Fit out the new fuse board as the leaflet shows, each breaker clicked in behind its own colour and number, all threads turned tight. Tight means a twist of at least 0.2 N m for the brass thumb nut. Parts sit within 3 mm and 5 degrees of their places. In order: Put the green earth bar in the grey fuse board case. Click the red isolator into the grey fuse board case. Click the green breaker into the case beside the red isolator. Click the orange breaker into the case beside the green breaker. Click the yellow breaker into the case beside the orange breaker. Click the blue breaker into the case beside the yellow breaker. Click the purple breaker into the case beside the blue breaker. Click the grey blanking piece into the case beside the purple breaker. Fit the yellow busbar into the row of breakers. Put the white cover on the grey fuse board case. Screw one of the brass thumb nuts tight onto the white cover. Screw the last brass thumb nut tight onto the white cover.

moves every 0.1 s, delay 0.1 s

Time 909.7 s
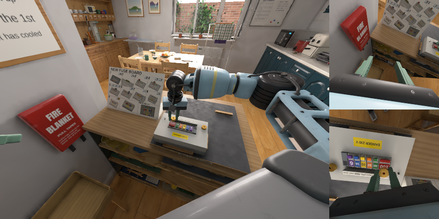C540 R510606355500600500401500488024e580545323 L396562294507574566599500490062e359544192 E480540

R479501516501459500500
R484505513501478500500
R488507509500492500500
R493505505
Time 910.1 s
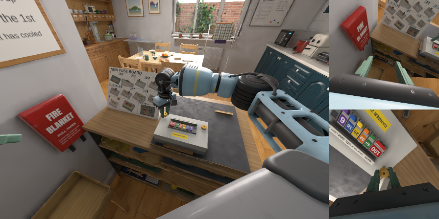C540 R500607363500600500423500437024e567547325 L396562294507574566599500490062e359544192 E480540

hold
R500500501
hold
R500500500
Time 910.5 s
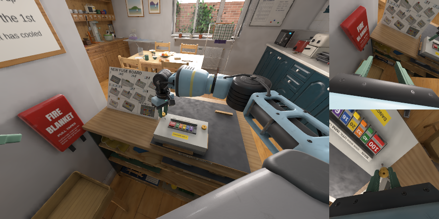C540 R498609364500600500424500435024e564547325 L396562294507574566599500490062e359544192 E480540

hold
hold
R504503497
R508506494e510498500
R506507495
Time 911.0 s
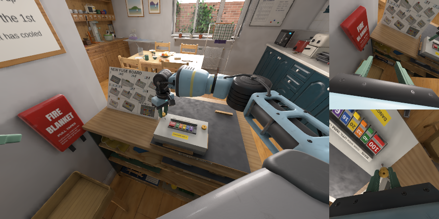C540 R499609363500600500424500435024e565548325 L396562294507574566599500490062e359544192 E480540

R502506498500499500500
R500507500
R500508500
hold
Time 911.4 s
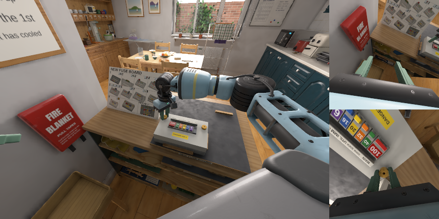C540 R501612362500600500424500435024e567548325 L396562294507574566599500490062e359544192 E480540

R500501500
hold
hold
R500500500500524500500
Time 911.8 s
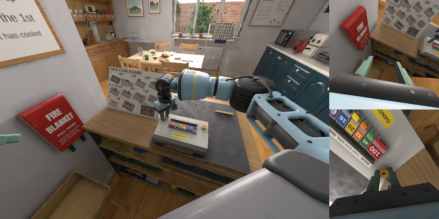C540 R501613362500600500424500435024e567548325 L396562294507574566599500490062e359544192 E480540

R500501500500548500500
R500501500500556500500
R499501499500557500500
R499501499500557500500
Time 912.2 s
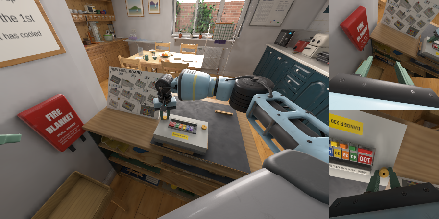C540 R501614362501600500400501497024e567549325 L396562294507574566599500490062e359544192 E480540

R499501499499556500500e499497500
R498501499499556500500
R498501499500557500500
R498501499500556500500
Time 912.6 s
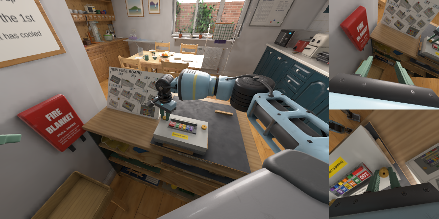C540 R501614362501600500425501566024e567548325 L396562294507574566599500490062e359544192 E480540

R497501500500556500500
R497501500500557500500
R497501500500557501500
R497501501500556501500e499496500
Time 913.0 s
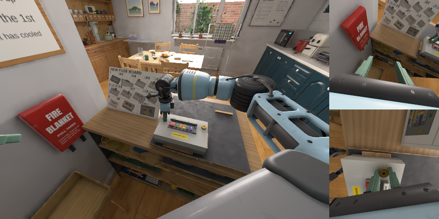C540 R501614362501600500512500599024e567548325 L396562294507574566599500490062e359544192 E480540

R497501501500556500500
R498501501500557500500
R498501501500557500500
R498501501500557500500
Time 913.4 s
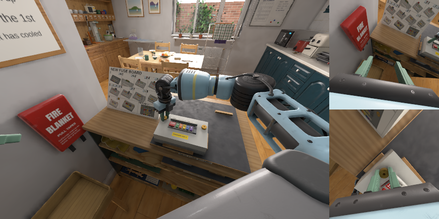C540 R501614362501600500583499556023e566547325 L396562294507574566599500490062e359544192 E480540

R498500501500556500500
R498500501500556500500
R498500501500556500500e499496500
R498500501500557500500
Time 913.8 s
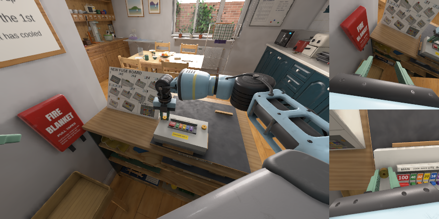C540 R501614362501600500599499484023e566547325 L396562294507574566599500490062e359544192 E480540

R498500501500557500500
R498500501500556500500
R498500501500556500500
R498500501500557500500e499495499
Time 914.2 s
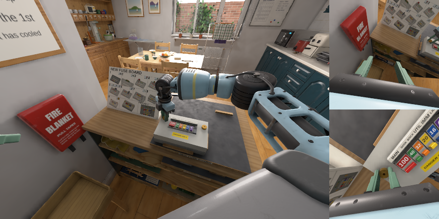C540 R501613362501600500543499410023e566545325 L396561294507574566599500490062e359544192 E480540

R499500501500553500500
R499500501500533500500
hold
R498500501500502501500
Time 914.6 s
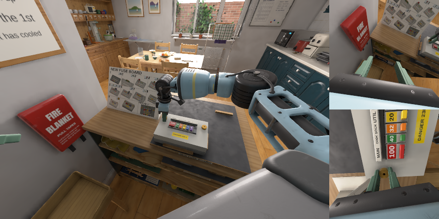C540 R501614362501600500483500401023e566544325 L396561294507574566599500490062e359544192 E480540

hold
hold
R500500500500500500500
hold
hold
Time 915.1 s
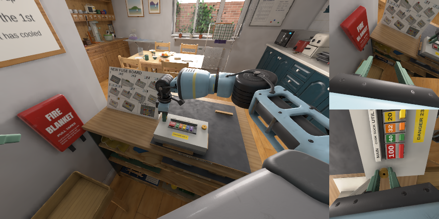C540 R501614362501600500482500402023e566544325 L396561294507574566599500490062e359544192 E480540

hold
R499500501500492500511
R498500501500483500500
R499501501500466500500
R500501500500451500500
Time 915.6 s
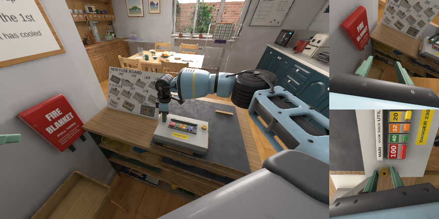C540 R500614362500600500494500400034e566544325 L396561294507574566599500490062e359544192 E480540

R501500500500444500500
R500500500500443500500
R500500500500443500500
R500500500500442500500
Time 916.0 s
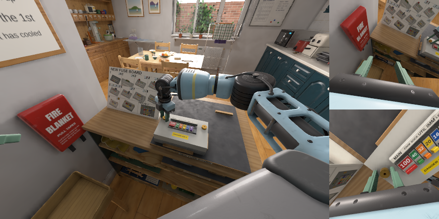C540 R501614362501600499559499419034e566546325 L396561294507574566599500490062e359544192 E480540

R500500500500442500500e502499499
R501500500500443500500
R500500500500443500500
R500500500500442501500
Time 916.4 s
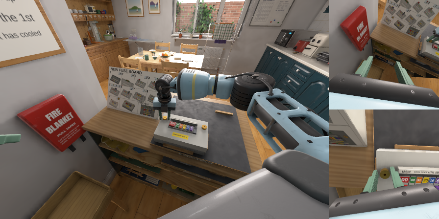C540 R501614362501600499600499505034e566546325 L396561294507574566599500490062e359544192 E480540

R500500500500442501500
R500500500501443500500
R500500500501443500500e500498500
R500500500500443500500
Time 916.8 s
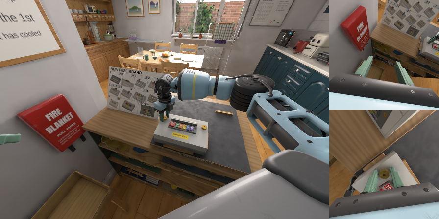C540 R501614362501600500560500580034e567548325 L396561294507574566599500490062e359544192 E480540

R500500500500442500500
R500501500500442500500
R500500500500443500500
R500500500500443500500
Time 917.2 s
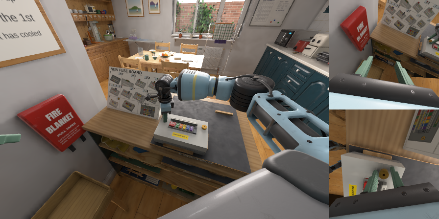C540 R501614362501600500477500597034e567548325 L396561294507574566599500490062e359544192 E480540

R500500500500443500500
R500500500500442500500e500498500
R500500500500442500500
R500499500500443500500
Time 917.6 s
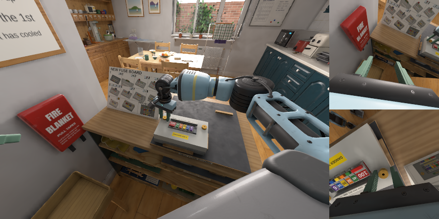C540 R501614362501600500411501545034e567548325 L396561294507574566599500490062e359544192 E480540

R500500500500443500500
R500500500500442500500
R500500500500443500500
R500500500500447500500
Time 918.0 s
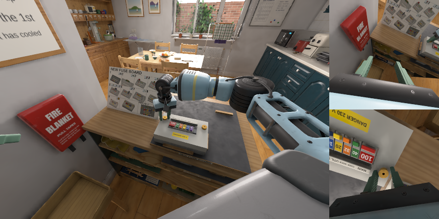C540 R501613362500600500408500461034e567549325 L396561294507574566599500490062e359544192 E480540

R500501500500467500500
R500500500500488500500
hold
hold
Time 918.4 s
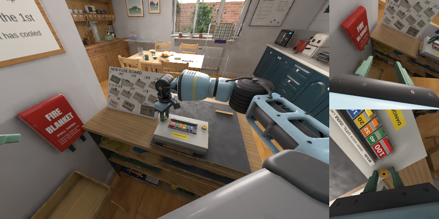C540 R501614362501600499440500420034e567550325 L396561294507574566599500490062e359544192 E480540

R500500500500507500466
R500500500500517500500e500496500
R500500500500534500500
R500500500500549500500
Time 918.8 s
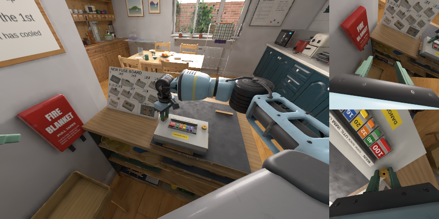C540 R501614362500600500430500428025e567549325 L396561294507574566599500490062e359544192 E480540

R500500500500556500500
R499500500500557500500
R499500500500557500500
R499500499500557500500e499497500
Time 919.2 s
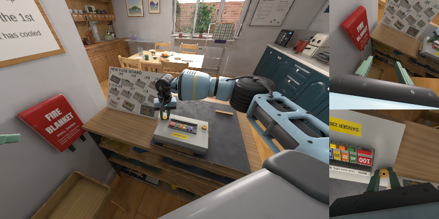C540 R501614362501600500400501500024e567549325 L396561294507574566599500490062e359544192 E480540

R499500499500558500500
R498500500500558500500
R498500500500557500500
R498500500500557500500
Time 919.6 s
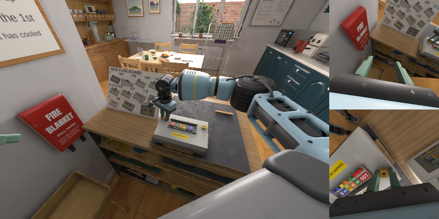C540 R501614362501600500428500569024e567548325 L396561294507574566599500490062e359544192 E480540

R497500500500557500500e498497500
R497500501500558501500
R497500501500558501500
R497500501500557501500
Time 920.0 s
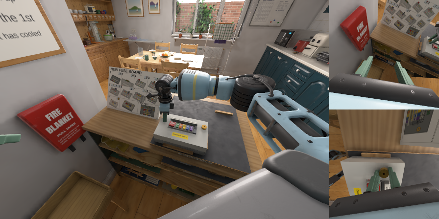C540 R501614362501600500518500598024e567547325 L396561294507574566599500490062e359544192 E480540

R497500502500557501500
R497500502500558501500e498496500
R498500502500558501500
R498500502500558500500
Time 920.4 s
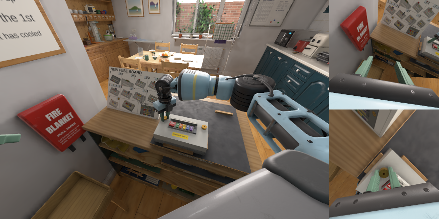C540 R501614362501600500587499550024e567547325 L396561294507574567599500490062e359544192 E480540

R498500502500557500500
R498500502500557500500
R499500502501558500500
R499500502501558500500e499496500
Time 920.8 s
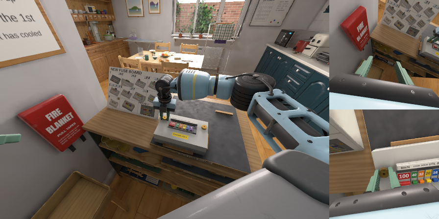C540 R501614361501600499594499466024e566546325 L396561294507574566599500490062e359544192 E480540

R499500502500558500500
R499500502500558500500
R500500502500557500500
R500500501500553500500
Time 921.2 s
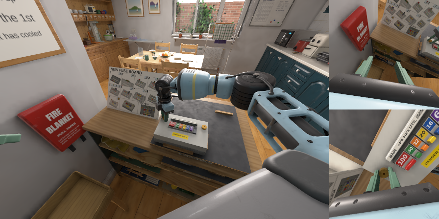C540 R501614362501600500533499406024e566545325 L396561294507574566599500490062e359544192 E480540

R500500501500534500500
hold
R500500501500502500500
hold
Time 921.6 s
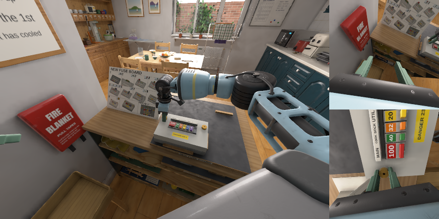C540 R501614362500600500483500401024e566545325 L396561294507574566599500490062e359544192 E480540

R500500501500499500510
R500500501500493500500
R500500501500484500500
R500500500500467500500e500498500
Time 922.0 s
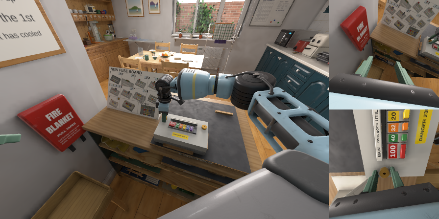C540 R501614362500600500490500401034e566545325 L396561294507574566599500490062e359544192 E480540

R500500499500451500500
R500500499500444500500
R500501500500443500500
R500500501500442500500
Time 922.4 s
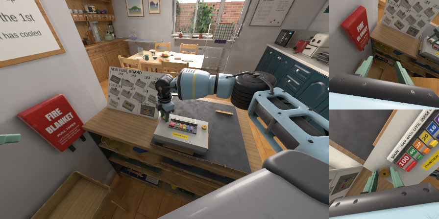C540 R501614362501600499559499419034e566545325 L396561294507574566599500490062e359544192 E480540

R500500500500442500500
R500500500501443500500
R500500500501443500500e501499500
R500500500500443500500
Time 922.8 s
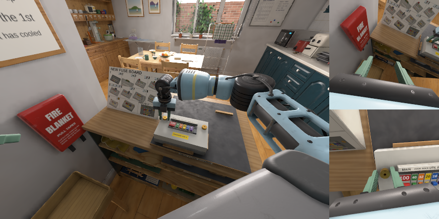C540 R501614362501600500600499493034e566547325 L396561294507574566599500490062e359544192 E480540

R500500500500442500500
R500500500500442500500
R501500500500443500500
R500500500500443500500e500499500
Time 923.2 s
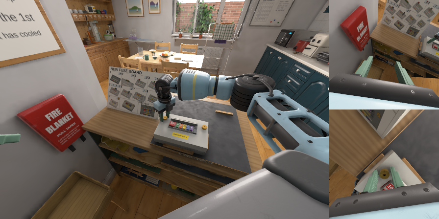C540 R501614362501600500569499572034e567547325 L396561294507574566599500490062e359544192 E480540

R500500500500442500500
R499500500500443500500
R500501500500443500500
R500500500500442501500
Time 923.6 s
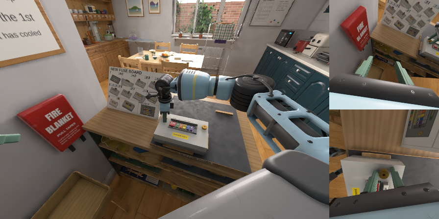C540 R501614362501600500489500599034e567547325 L396561294507574566599500490062e359544192 E480540

R500500500500443500500
R500500500500443500500e499498500
R500500500500442500500
R500499500500442500500
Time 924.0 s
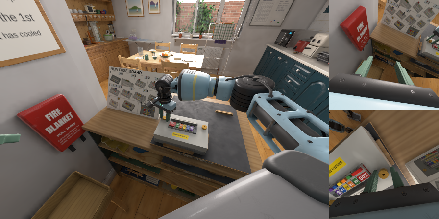C540 R501614362500600500417500555034e567548325 L396561294507574566599500490062e359544192 E480540

R500500500500443500500
R500500500500443500500
R500500500500443500500
R500500500500442500500
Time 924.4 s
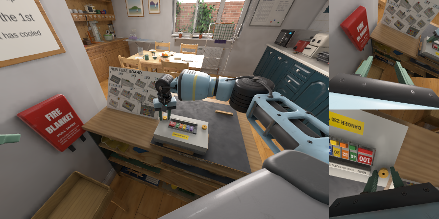C540 R501614362500600500404500472034e567549325 L396561294507574566599500490062e359544192 E480540

R500501500501446500500e500498500
R500501500500467500500
R500499500500489500500
hold
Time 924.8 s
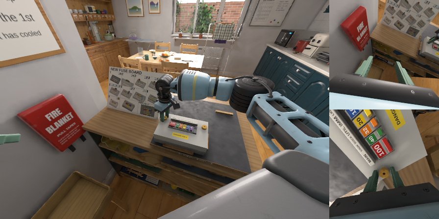C540 R501614362501600500439500421034e567549325 L396561294507574566599500490062e359544192 E480540

R500500500
R500500500500501500466
R500500500500507500500
R500500500500516500500
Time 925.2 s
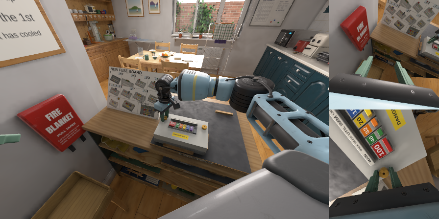C540 R501614362500600500438500421029e567549325 L396561294507574566599500490062e359544192 E480540

R500500500500533500500
R500500500500549500500
R500500499500556500500
R500500499499557500500
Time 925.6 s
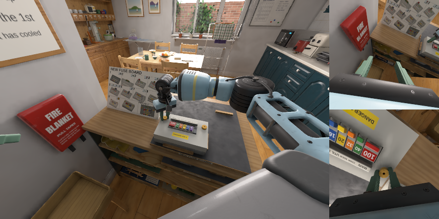C540 R501614362500600500405500468024e567549325 L396561294507574566599500490062e359544192 E480540

R499500499499557500500
R499500499500557500500e499496500
R498500499500557500500
R498500499500557500500
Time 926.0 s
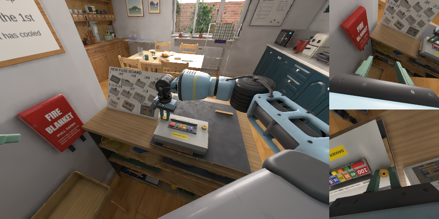C540 R501614362501600500410501543024e567548325 L396561294507574566599500490062e359544192 E480540

R498500499500557500500
R497500500500557500500
R497500500500558501500
R497500500500558501500e499497500
